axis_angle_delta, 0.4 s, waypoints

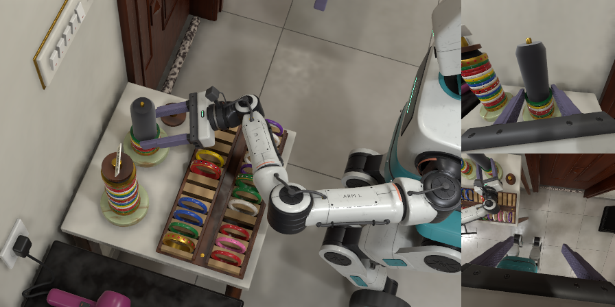R 408 -109 397, 0 0 -100, 0 -100 0, 128. L 715 229 91, 87 36 -33, 38 -93 0, 70. Base. Camera 337 941 1531, 10 -45 -89, -94 -33 6

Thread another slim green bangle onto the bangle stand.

right position: 0.0 0.0 0.0
left position: 0.0 0.0 -0.1; rotation: -0.51 0.83 0.21 0.6; gripper: 8.7
base: -0.1 0.0 0.0
